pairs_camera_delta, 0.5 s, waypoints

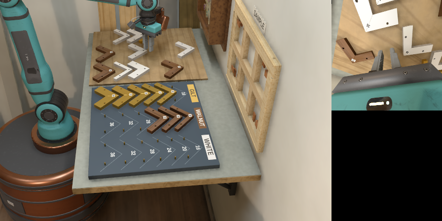R -76 -276 1732, -1 79 62, -79 -38 48, 20. Camera 946, 0 -78 -62

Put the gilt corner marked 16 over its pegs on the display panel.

position x=-22 y=-108 z=+166 rotation rx=+0.6 ry=+0.0 rz=+0.0
